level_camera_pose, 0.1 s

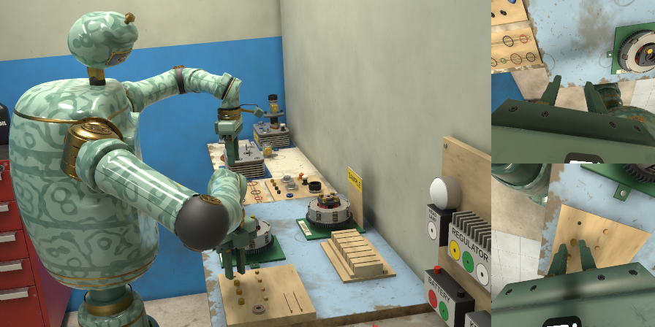R -71 622 1110, 1 100 0, 78 0 62, 24. L -72 475 1527, 0 100 0, -21 0 -98, 45. Base. Camera 1519, -2 31 95, 100 7 0
R482656527501600500578500562024 L482619632500600500479500402045 B500500500

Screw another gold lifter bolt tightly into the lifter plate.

R483659527501600500579499562024
